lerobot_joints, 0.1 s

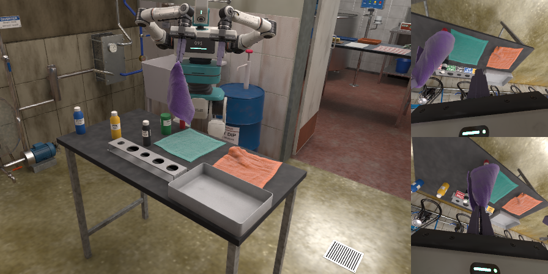R joints 124 13 -93 80 -88 91 -107, 558 -39 381, 50 -6 -86, 12 99 0, 4. L joints 121 35 -93 88 93 -86 46, 582 165 382, 50 -6 -87, 12 99 0, 0. Torso joints 392. Base. Camera 2199 283 791, -89 -9 -45, -12 99 3
{"right_j1.pos": 123.5, "right_j2.pos": 13.2, "right_j3.pos": -93.4, "right_j4.pos": 80.3, "right_j5.pos": -87.6, "right_j6.pos": 90.9, "right_j7.pos": -107.3, "right_grip.pos": 3, "left_j1.pos": 121.3, "left_j2.pos": 35.4, "left_j3.pos": -92.5, "left_j4.pos": 87.6, "left_j5.pos": 93.3, "left_j6.pos": -85.6, "left_j7.pos": 45.9, "left_grip.pos": 0, "t1.pos": 391.7, "forward.pos": 0.0, "left.pos": 0.0, "turn_left.pos": 0.0}

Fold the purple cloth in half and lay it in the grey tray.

{"right_j1.pos": 123.5, "right_j2.pos": 13.2, "right_j3.pos": -93.4, "right_j4.pos": 80.3, "right_j5.pos": -87.6, "right_j6.pos": 90.9, "right_j7.pos": -107.3, "right_grip.pos": 0, "left_j1.pos": 121.3, "left_j2.pos": 35.4, "left_j3.pos": -92.5, "left_j4.pos": 87.6, "left_j5.pos": 93.3, "left_j6.pos": -85.6, "left_j7.pos": 45.9, "left_grip.pos": 0, "t1.pos": 391.7, "forward.pos": 0.1, "left.pos": -0.1, "turn_left.pos": 0.0}
